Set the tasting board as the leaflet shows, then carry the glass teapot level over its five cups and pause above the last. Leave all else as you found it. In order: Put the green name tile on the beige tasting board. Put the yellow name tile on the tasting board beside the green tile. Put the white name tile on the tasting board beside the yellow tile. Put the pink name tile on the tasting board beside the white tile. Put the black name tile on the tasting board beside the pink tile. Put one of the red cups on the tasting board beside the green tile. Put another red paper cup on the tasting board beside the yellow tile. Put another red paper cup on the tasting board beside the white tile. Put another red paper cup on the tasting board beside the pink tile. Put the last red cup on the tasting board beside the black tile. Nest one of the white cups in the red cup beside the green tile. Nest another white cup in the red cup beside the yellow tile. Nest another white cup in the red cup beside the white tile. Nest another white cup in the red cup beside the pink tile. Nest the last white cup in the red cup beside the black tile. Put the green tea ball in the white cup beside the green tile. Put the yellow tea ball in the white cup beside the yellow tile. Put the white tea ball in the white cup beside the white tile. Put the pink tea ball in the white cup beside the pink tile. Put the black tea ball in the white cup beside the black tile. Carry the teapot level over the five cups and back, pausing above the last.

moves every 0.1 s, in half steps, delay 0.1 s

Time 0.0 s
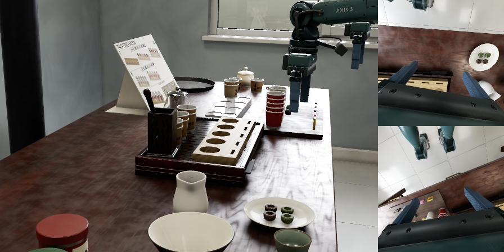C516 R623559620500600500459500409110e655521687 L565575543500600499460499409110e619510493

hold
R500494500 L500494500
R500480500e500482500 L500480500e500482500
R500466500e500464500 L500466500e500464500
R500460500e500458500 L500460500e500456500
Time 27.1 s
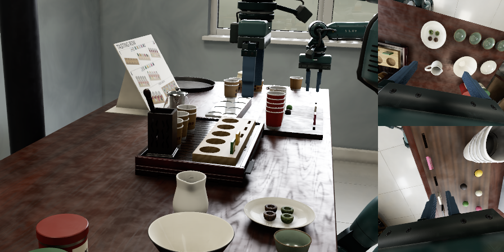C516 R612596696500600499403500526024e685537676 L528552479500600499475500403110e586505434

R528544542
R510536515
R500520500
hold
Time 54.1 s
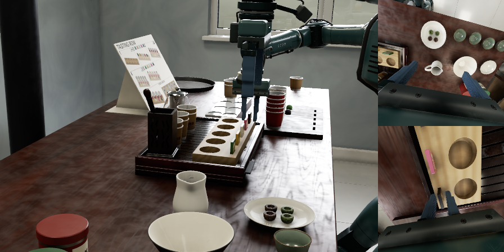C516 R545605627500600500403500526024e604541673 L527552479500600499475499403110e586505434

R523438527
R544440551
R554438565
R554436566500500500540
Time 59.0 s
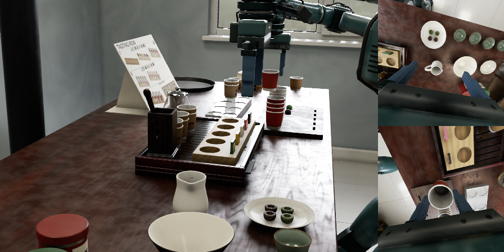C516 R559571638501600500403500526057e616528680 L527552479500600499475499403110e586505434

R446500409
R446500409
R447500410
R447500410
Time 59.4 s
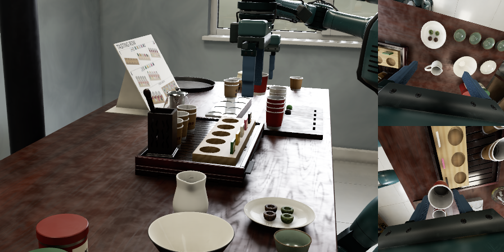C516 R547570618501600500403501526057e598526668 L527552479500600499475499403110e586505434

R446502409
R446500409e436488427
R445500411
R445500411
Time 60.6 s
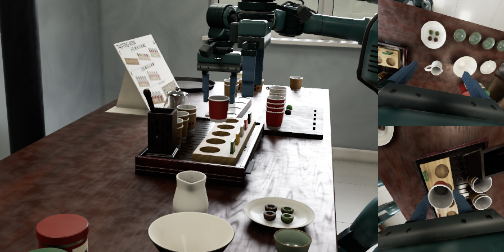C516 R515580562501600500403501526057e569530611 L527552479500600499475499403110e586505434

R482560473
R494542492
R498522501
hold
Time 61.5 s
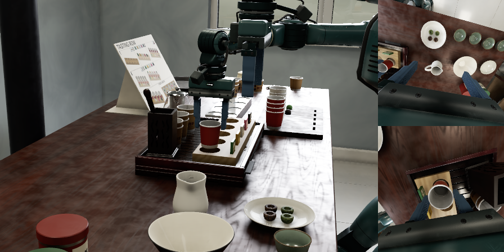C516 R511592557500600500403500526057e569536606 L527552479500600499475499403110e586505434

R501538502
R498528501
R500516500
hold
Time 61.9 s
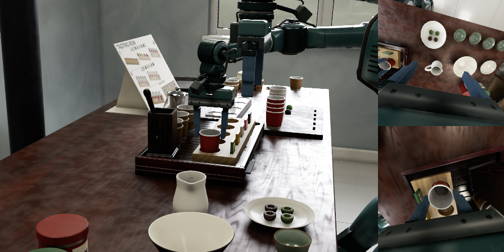C516 R511599558500600500403500526058e569539606 L527552479500600499475499403110e586505434

hold
R500502500500500500515
hold
hold
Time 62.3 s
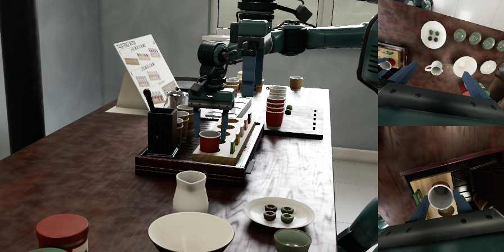C516 R512599558500600500403500526064e569539606 L527552479500600499475499403110e586505434

hold
hold
hold
R500482500
R503466505
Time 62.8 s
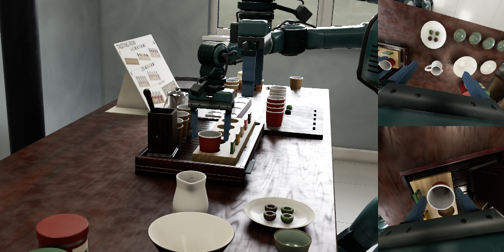C516 R512599558500600500403500526073e569539606 L527552479500600499475499403110e586505434

R519456533
R538456566
R549462587
R555472593
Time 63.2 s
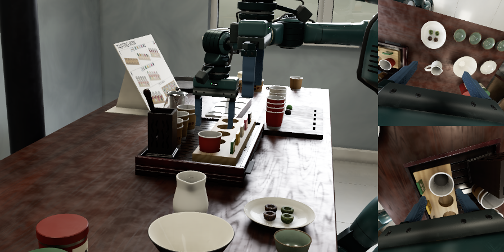C516 R517590567499600500403500526073e570533624 L527552479500600499475500403110e586505434

R558482596
R558486596
R559488598
R559488598
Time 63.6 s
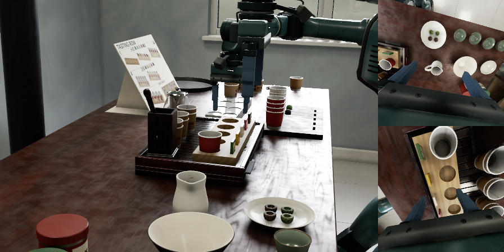C516 R529586587499600500403499526073e579531647 L527552479500600499475500403110e586505434

R558488596
R557488597
R558488599
R559488598
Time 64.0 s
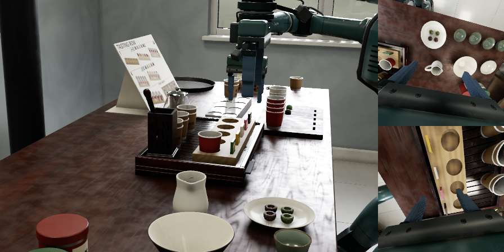C516 R541583607499600500403499526073e594531665 L527552479501600499475500403110e586505434

R558488596e586494566
R557488597e588494558
R557488597e591496550
R557488597
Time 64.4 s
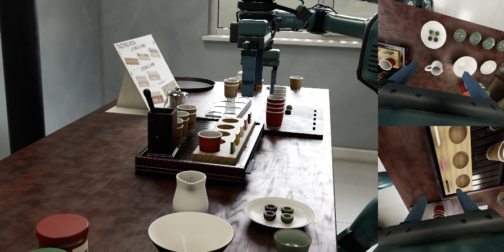C516 R553581628499600500403499526073e613530678 L527552479500600499475500403110e586505434

R557494594
R557502592
R553520590
R545534578
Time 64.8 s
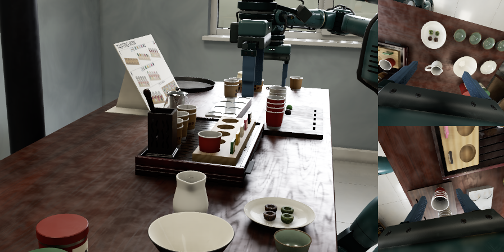C516 R565580648499600500403499526073e633532685 L527552479500600499475500403110e586505434

R528538546
R510534515
R500522500
hold
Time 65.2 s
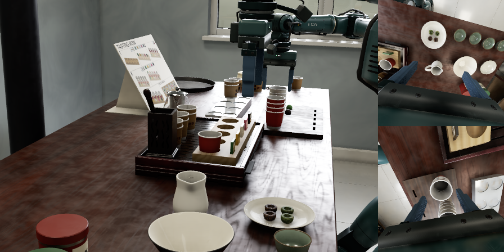C516 R570588656500600500403500526073e639535686 L527552479500600499475500403110e586505434

R500500500
hold
hold
R500516500
R500532500500500500497
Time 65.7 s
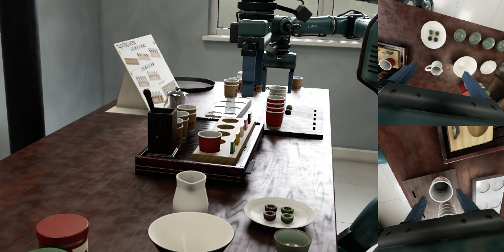C516 R570588656500600500403500526073e639535686 L527552479500600499475499403110e586505434

R500538500
R499532498500500500497
R500518500
R500506500500500500497
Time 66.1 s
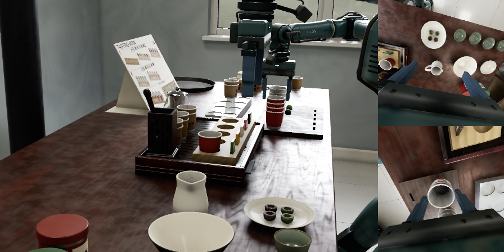C516 R570596656500600500403500526067e639536686 L527552479500600499475499403110e586505434

hold
R500500500500500500497
hold
hold
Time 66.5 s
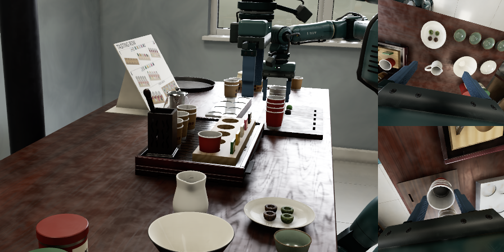C516 R570596656500600500403500526062e639536686 L527552479500600499475499403110e586505434

hold
R500500500500500500497
R500500500500500500496
R500500500500500500508
hold
R500502500500500500508
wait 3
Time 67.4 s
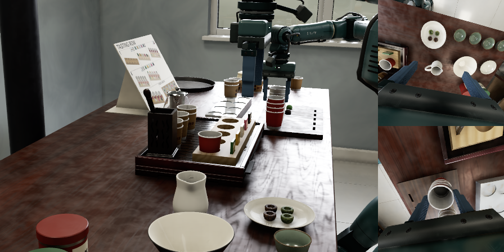C516 R570596656500600500403500526059e639536686 L527552479500600499475499403110e586505434

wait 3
R500500500
R500500500500500500508
hold
hold
R500482500
R500460500
R500432500
R495418496e489474497
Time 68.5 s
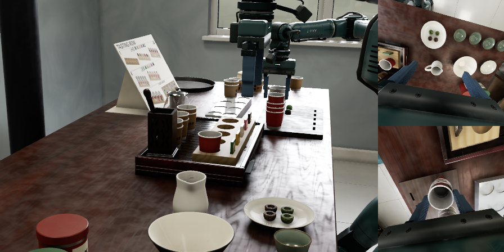C516 R570590656500600500403500526058e639535686 L527552479500600499475499403110e586505434

R476428467
R456450437
R445474420
R443490415
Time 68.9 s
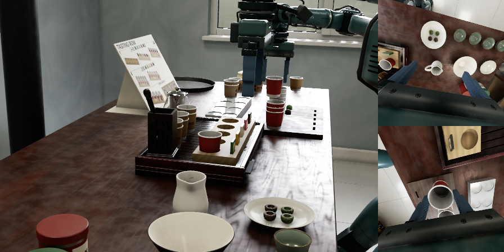C516 R564576647500600500403500526058e626530683 L527552479500600499475499403110e586505434

R442502413
R442506413
R443508415e414492455
R443510415e417488448
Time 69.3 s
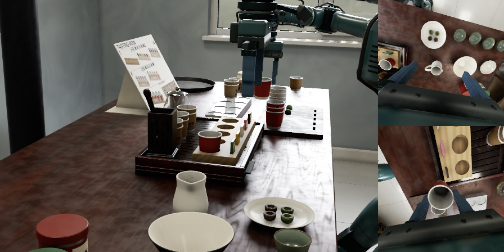C516 R552577629500600500403500526058e607529675 L527552479500600499475499403110e586505434

R443510415
R442510413
R442510413
R442510413
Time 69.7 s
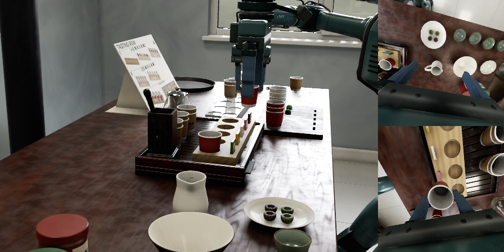C516 R539579610501600500403501526058e590528661 L527552479500600499475499403110e586505434

R443510415
R443510415
R443516415
R444522417
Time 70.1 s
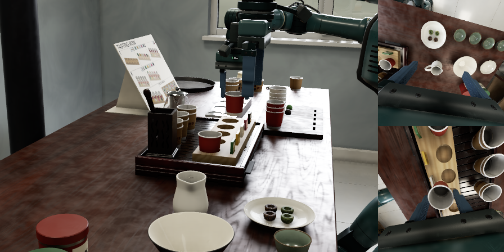C516 R527581592501600500403501526058e577529643 L527552479500600499475499403110e586505434

R447532424
R453540434
R471540461
R489534488
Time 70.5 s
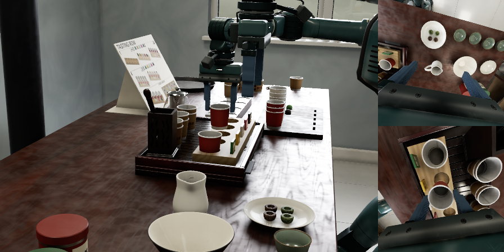C516 R517588576501600500403501526058e571533627 L527552479500600499475499403110e586505434

R498520501
hold
R501502502
R501500502
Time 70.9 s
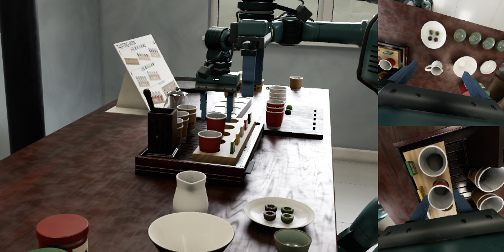C516 R516592576500600500403500526058e571535627 L527552479500600499475499403110e586505434

hold
hold
hold
R500516500
R500534500
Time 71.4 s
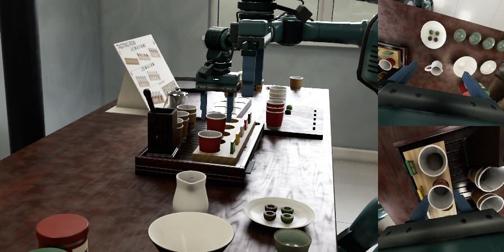C516 R516592576500600500403500526058e571535627 L527552479500600499475499403110e586505434

R502538499
R502528499
R501514502
hold
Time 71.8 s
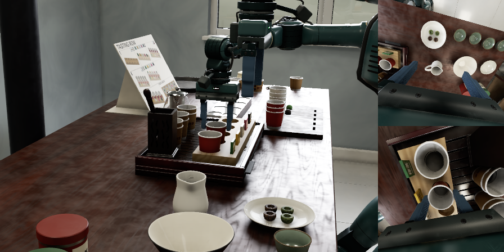C516 R516599576500600500403500526058e571538627 L527552479500600499475499403110e586505434

R500502500
hold
hold
hold
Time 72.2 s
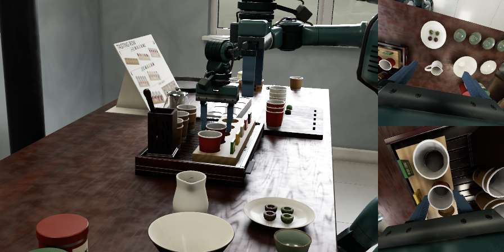C516 R516599576500600500403500526058e571538627 L527552479500600499475499403110e586505434

R500500500500500500515
hold
hold
hold
hold
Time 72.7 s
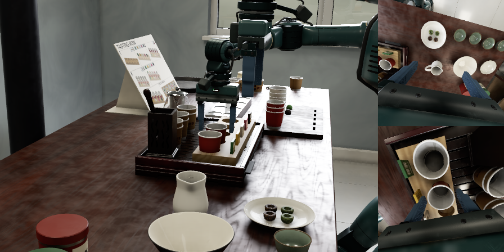C516 R516599576500600500403500526073e571538627 L527552479500600499475499403110e586505434

hold
R500482500
R503466505
R520456530
R539458559
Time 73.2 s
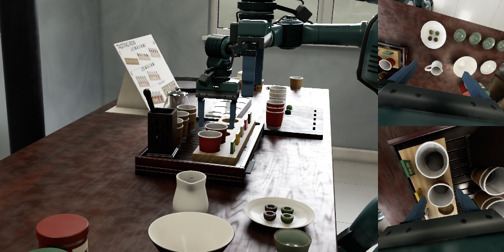C516 R517595577500600500403500526073e572535631 L527552479500600499475500403110e586505434

R551466577
R556474583
R558482587
R558488587
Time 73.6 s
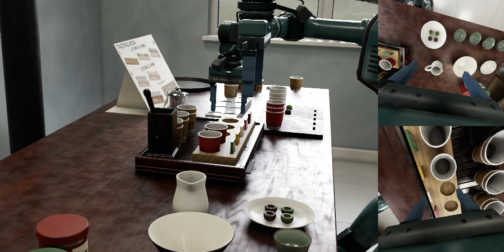C516 R528588593499600500403499526073e581532650 L527552479500600499475500403110e586505434

R559492589
R559492589e569492577
R559492589e571490569
R560492586
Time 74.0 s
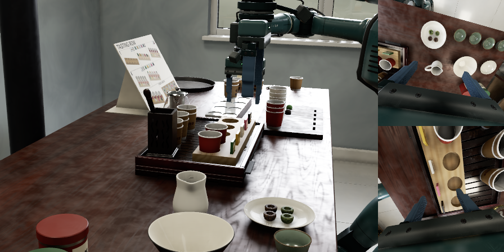C516 R540586612499600500403499526073e596531667 L527552479500600499475500403110e586505434

R558492587
R558492587
R558492587
R558492587
